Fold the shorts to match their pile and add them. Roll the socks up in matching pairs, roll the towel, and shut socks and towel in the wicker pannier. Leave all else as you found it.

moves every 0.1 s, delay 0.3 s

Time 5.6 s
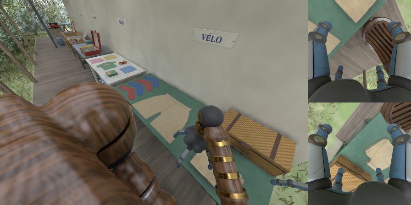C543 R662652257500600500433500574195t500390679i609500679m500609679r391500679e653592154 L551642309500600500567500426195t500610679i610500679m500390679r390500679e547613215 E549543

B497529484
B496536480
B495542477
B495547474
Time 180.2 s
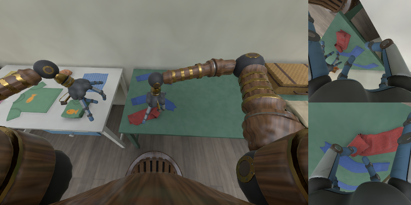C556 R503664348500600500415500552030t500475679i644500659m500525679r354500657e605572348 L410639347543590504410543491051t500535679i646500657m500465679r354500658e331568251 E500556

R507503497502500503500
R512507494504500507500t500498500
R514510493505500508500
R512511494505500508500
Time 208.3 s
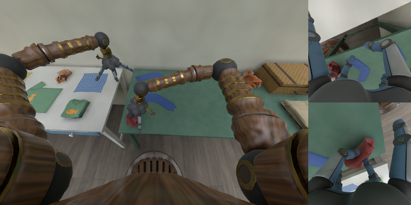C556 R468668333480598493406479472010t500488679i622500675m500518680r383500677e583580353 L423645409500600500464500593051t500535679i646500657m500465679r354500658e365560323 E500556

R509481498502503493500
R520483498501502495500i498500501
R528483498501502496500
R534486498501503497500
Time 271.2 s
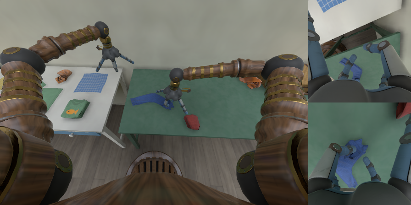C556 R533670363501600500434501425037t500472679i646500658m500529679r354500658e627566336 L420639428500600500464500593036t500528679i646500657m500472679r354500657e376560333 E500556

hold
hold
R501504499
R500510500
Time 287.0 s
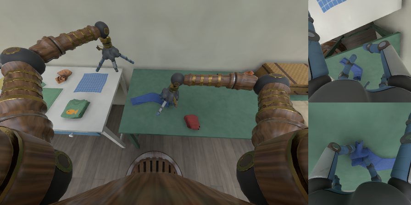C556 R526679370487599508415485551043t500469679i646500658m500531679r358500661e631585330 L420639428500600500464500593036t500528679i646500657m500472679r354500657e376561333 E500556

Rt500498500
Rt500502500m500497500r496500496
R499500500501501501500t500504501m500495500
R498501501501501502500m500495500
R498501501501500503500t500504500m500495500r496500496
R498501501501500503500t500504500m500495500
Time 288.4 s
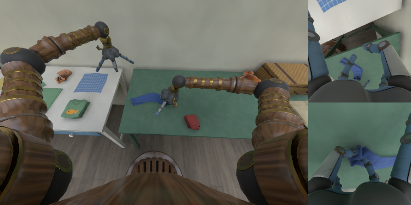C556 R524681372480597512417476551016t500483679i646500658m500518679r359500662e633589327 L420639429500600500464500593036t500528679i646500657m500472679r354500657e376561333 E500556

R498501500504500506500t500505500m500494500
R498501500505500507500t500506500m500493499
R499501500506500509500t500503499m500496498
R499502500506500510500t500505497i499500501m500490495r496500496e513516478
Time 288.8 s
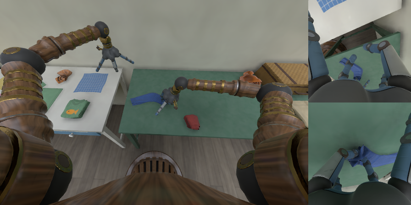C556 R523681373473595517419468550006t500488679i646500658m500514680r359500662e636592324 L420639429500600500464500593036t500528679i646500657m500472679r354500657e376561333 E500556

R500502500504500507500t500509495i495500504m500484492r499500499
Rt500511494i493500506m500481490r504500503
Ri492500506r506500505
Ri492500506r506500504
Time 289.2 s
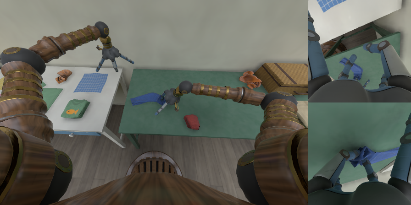C556 R522681374463590523423456547004t500491679i646500658m500514681r359500662e642598316 L420639429500600500464500593036t500528679i646500657m500472679r354500657e376561333 E500556

Ri492500506r504500503
Ri492500505r503500502
R499500499499500499500i492500505r505500503
R498497500496500494500i492500505r502500501
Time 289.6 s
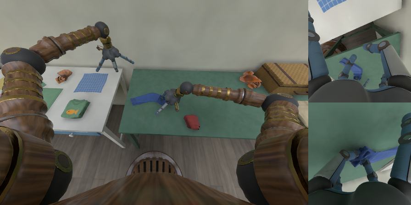C556 R522681374460589524424454546003t500491679i636500666m500513681r368500669e643599314 L420639429500600500464500593036t500528679i646500657m500472679r354500657e377561333 E500556

R496493501493500489500i492500505r503500502
R495491502492500487500i491500505r504500502
R494490503491500486500i494500503
R494490503491500486500i496500502r502500501
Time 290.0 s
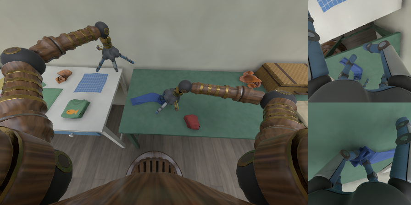C556 R522680374466592521422460548003t500491680i626500672m500513681r372500671e641597317 L420639429500600500464500593036t500528679i646500657m500472679r354500657e376561333 E500556

R493489503492499486500i497500501r503500502
R493489503492499486500i497500501r504500502e461478532
R493488504492499486500i497500501r503500501e458480530
R492489504491499486500e455482528
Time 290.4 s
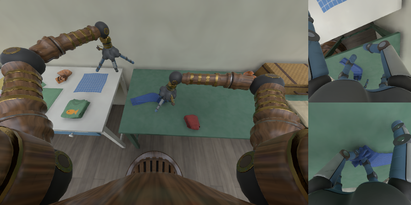C556 R521677374483598510417480551003t500490680i619500676m500513681r376500674e629586332 L420639428500600500464500593036t500528679i646500657m500472679r354500657e377561333 E500556

R491490504491499486500r502500501
R490492505492498486500r504500502
R489496505492498486500
R489499506492498486500r502500501
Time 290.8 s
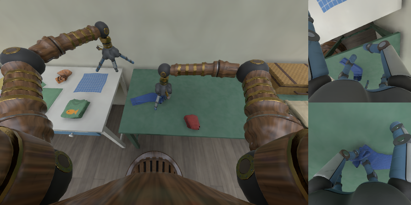C556 R518672376506600496414507551002t500490680i616500677m500512681r379500675e612577344 L420639428500600500464500593036t500528679i646500657m500472679r354500657e377560333 E500556

R488501507493498486500r501500500
R487503507493498486500r501500500
R487504506493498487500r501500500
R489506505494498489500r501500500
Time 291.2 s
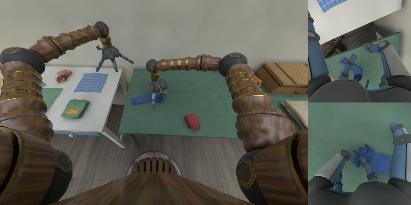C556 R514671378527595485417531546002t500490680i616500677m500512681r383500677e591574352 L420639428500600500464500593036t500528679i646500657m500472679r354500657e377560332 E500556

R490508505496499491500
R491512505497499492500e456511500
R492514504497499492500
R495509502498500495500
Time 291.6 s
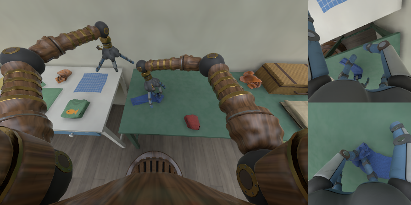C556 R509673381544587476423550540002t500490680i616500677m500512681r384500677e570577355 L420639428500600500464500593036t500528679i646500657m500472679r354500657e377560332 E500556

hold
hold
hold
hold
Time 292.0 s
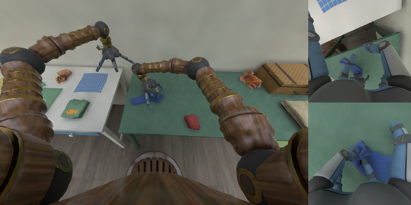C556 R506677383552581472428559537002t500490680i616500677m500512681r385500677e555581354 L420639428500600500464500593036t500528679i646500657m500472679r354500657e377560332 E500556

hold
hold
hold
hold
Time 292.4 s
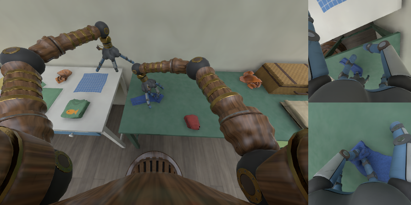C556 R506677383552581473428558537002t500490680i616500677m500512681r385500677e555581354 L420639428500600500464500593036t500528679i646500657m500472679r354500657e377560333 E500556

R502499499502499504500
R502498499504499507500t500506495i505500497m500488492r494500497
R501498499505499509500t500495498i517500491m500501496r484500491
R500499500505499509500t500485500i523500487m500513498r474500484
R499499500505500509500t500483500i522500485m500515499r481500488
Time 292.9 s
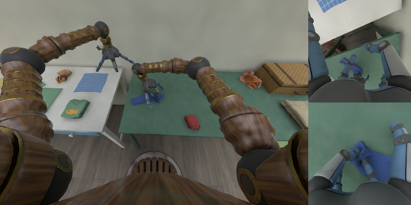C556 R506677383550583474426556537002t500490680i616500677m500512681r385500677e557581354 L420639428500600500464500593036t500528679i646500657m500472679r354500657e377560332 E500556

R499499500505501509500t500486500i514500489m500515501r487500491
R499498500505500510500t500495500i506500495m500507501r492500493e521498499
R499498500504500510500r494500495
R499498500504500509500t500502500i505500496
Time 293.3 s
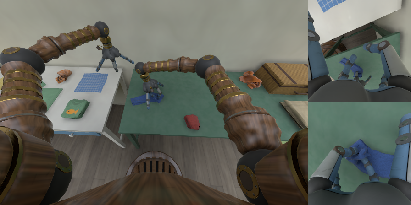C556 R505677383539590481419543540023t500477679i639500664m500520678r362500664e567579355 L420639428500600500464500593036t500528679i646500657m500472679r354500657e377560332 E500556

R499499500505500509500i504500496
R500498500505500509500
R500498500504500509500
R499498500503500507500i504500496
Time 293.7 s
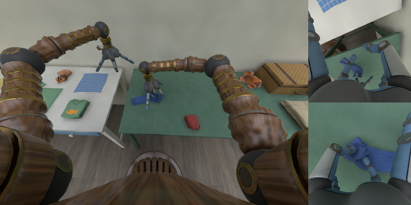C556 R504677384526596487415529543035t500472679i644500660m500527679r354500658e577578354 L420639428500600500464500593036t500528679i646500657m500472679r354500657e377560332 E500556

R498499500502500505500
R498500500e500501500
R498500500501500501500e497499501
hold
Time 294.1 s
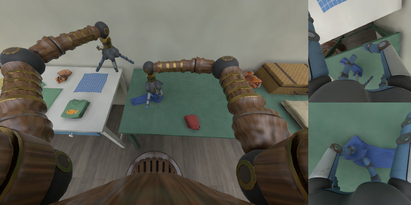C556 R502677385514599493412516544034t500473679i642500661m500527679r354500657e586579352 L420639428500600500464500593036t500528679i646500657m500472679r354500657e377561332 E500556

hold
hold
hold
R501491499500500502500
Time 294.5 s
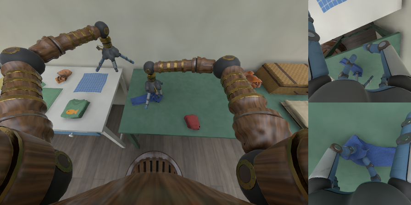C556 R501677385512599494411513544034t500473679i643500661m500527679r354500657e587578352 L420639428500600500464500593036t500528679i646500657m500472679r354500657e377560332 E500556

R501482499501501503500
R504479499502501504500
R506481497502500504500
R509483494502500504500
R513485492502500504500e521493494
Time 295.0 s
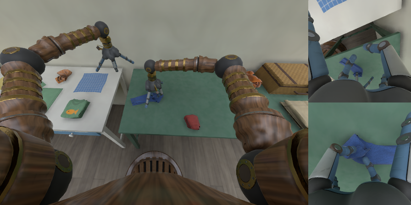C556 R501673385510599495411511545034t500473679i643500661m500527679r354500657e589577352 L420639428500600500464500593036t500528679i646500657m500472679r354500657e377560332 E500556

R517486491502500504500e527493491
R519488490501500504500e527496490
R513493492501500503500
hold
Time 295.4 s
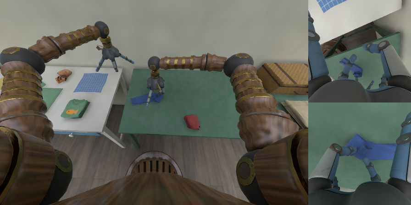C556 R505666383504600498411504545034t500473679i643500661m500527679r354500657e598573350 L420639428500600500464500593036t500528679i646500657m500472679r354500657e377560332 E500556

hold
hold
R505505501501501503500t500498500m500501500
R510509502503501506500
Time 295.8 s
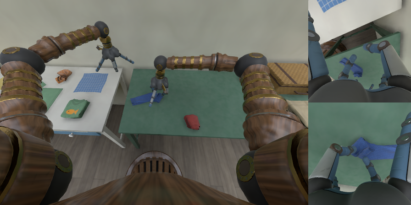C556 R509663381500600500411499545034t500473679i643500661m500527679r354500657e606571347 L420639428500600500464500593036t500528679i646500657m500472679r354500657e376560333 E500556

R512512501504501508500
R510512500505502508500
R507512500505502508500
R505513500504501507500
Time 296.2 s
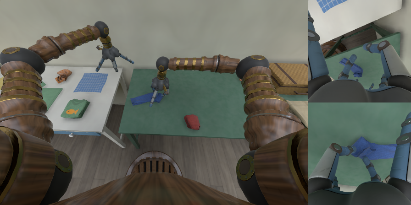C556 R511665382496600502411495546036t500472679i643500661m500528679r354500657e611574345 L420639428501600500464500593036t500528679i646500657m500472679r354500657e377560332 E500556

R503513499
R501513498e499508499
R500514499e497508500
R500514499e497509500
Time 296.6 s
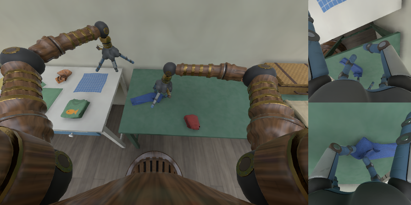C556 R514671383484598508414482547037t500471679i643500661m500528679r354500657e620581339 L420639428500600500464500593036t500528679i646500657m500472679r354500657e376560333 E500556

R500514499e497509500
R501513499e497508500
R501507499
hold
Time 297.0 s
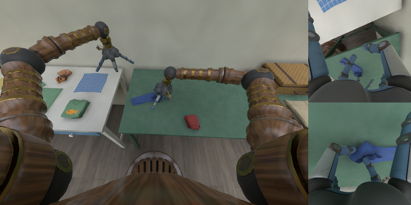C556 R514676383484598509414481547037t500471679i643500661m500528679r354500657e620585338 L420639428500600500464500593036t500528679i646500657m500472679r354500657e377561333 E500556

Rm499501501
R501502499
R501502499500500500500t500502500i503500497m499500501
R500502499500500501500t500505500m499497501
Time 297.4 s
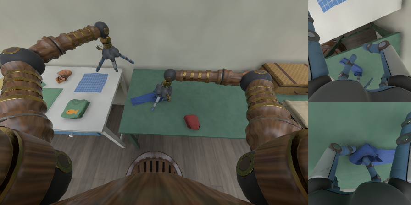C556 R514680383483598509414481547036t500471679i643500661m501527678r354500657e620586338 L420639428500600500464500593036t500528679i646500657m500472679r354500657e376560333 E500556

R499503500501500502500t500505500
R499503500502501502500t500505500m500497501
R499503500501501502500t500505500m500497501
R499503500501500502500t500505500m499497501
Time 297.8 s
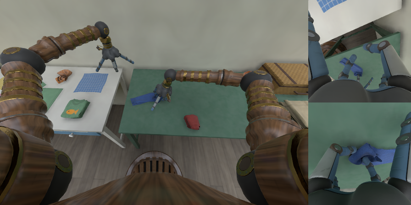C556 R513680383482598509414479547031t500475679i642500661m500525678r354500657e620587338 L420639429500600500464500593036t500528679i646500657m500472679r354500657e377561333 E500556

R499503500502500503500t500505500m499497501
R499502500502500503500t500505500m499502501
R499502500502500503500t500505500
R499503500503500504500t500505500
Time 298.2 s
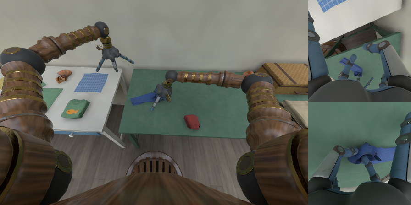C556 R512681384478597512415475547020t500481679i641500662m501521678r354500657e622589336 L420639429500600500464500593036t500528679i646500657m500472679r354500657e377561333 E500556

R498503500503500506500t500505500
R499502500503500507500t500505500
R499502500504500507500t500505500
R498503499506500509500t500505500
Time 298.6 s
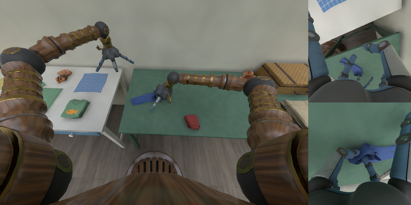C556 R511681384472595516417468546014t500487679i641500662m501521678r354500657e625591333 L420639429500600500464500593036t500528679i646500657m500472679r354500657e377561333 E500556

R499502499506500511500t500505500e515519479
R500501499504500508500t500505501
Rt500504500m500496498
Rt500505497i502500498m500490496r504500503
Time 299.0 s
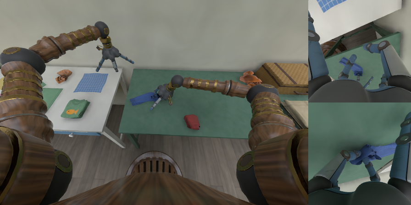C556 R510681385460589522422455543011t500494679i641500662m500524679r354500657e630597327 L420639429500600500464500593036t500528679i646500657m500472679r354500657e377560333 E500556

Rt500507494i498500502m500485493r508500506
Ri494500505m500485493r508500506
Ri493500505r508500506
Ri492500505r508500506
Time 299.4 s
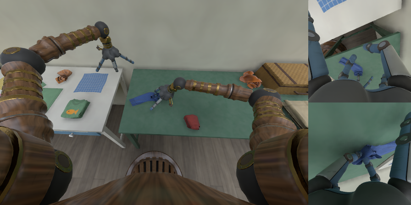C556 R510681385456586524424450542006t500497679i641500662m500523679r356500659e633600323 L420639429500600500464500593036t500528679i646500657m500472679r354500657e376561333 E500556

Ri494500504r508500505
R498496500498499496500i492500505r508500505
R496492501495498490500i492500505r508500505
R493489502493498486500i493500504r507500504
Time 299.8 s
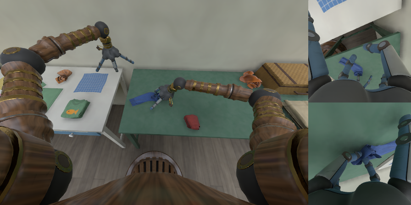C556 R510681385456586524424450542005t500497678i632500669m501521678r366500666e634601323 L420639428500600500464500593036t500528679i646500657m500472679r354500657e376561333 E500556

R492488502493498485500i495500503r507500504
R493487502493497485500i496500502r506500504e464470533
R493488501493497486500i496500502r505500503e462472530
R493489500494496486500i498500501r506500503
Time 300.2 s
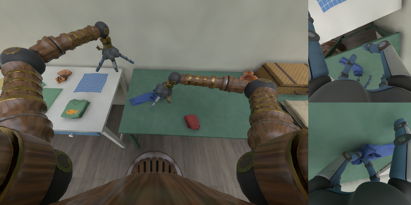C556 R509679385466592518418462543005t500496678i624500673m501521678r374500671e626593331 L420639429500600500464500593036t500528679i646500657m500472679r354500657e376561333 E500556

R493490500494494486500i498500501r505500503
R492490500495492487500i498500501
R492489499495492487500r502500501
R492490499496492487500
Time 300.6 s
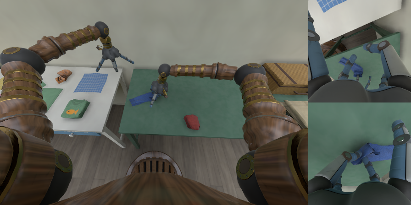C556 R507675385486599507410484541004t500496678i620500675m501520678r381500675e612581343 L420639428500600500464500593036t500528679i646500657m500472679r354500657e377560333 E500556

R492492499496492487500i499500500
R492494499496492487500
R492496499496491487500i499500500e455490511
R491499498497490487500i498500501
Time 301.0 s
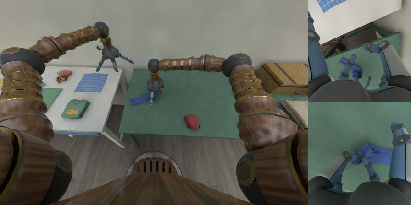C556 R504671385505600500405505531004t500496678i619500676m500520678r385500677e595574350 L420639428500600500464500593036t500528679i646500657m500472679r354500657e377561332 E500556

R491499498499489488500
R491501497499489489500m500490495
R491502497499489489500
R490503497500489489500
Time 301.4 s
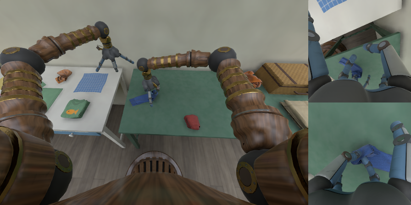C556 R500669385527596497405527515004t500496678i617500677m500519677r385500677e578570355 L420639428500600500464500593036t500528679i646500657m500472679r354500657e377560332 E500556

R490503498500489489500
R490505498500491490500
R491509497501494491500
R490512497501496491500
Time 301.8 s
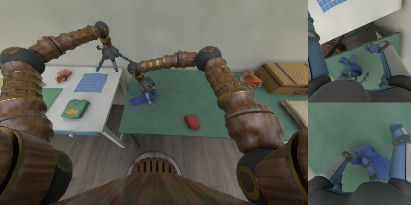C556 R496670384543590501410543498004t500496678i616500677m499519677r385500677e562569355 L420639428500600500464500593036t500528679i646500657m500472679r354500657e377560332 E500556

R490515497501497492500
R493511498501498494500e472509495
hold
hold
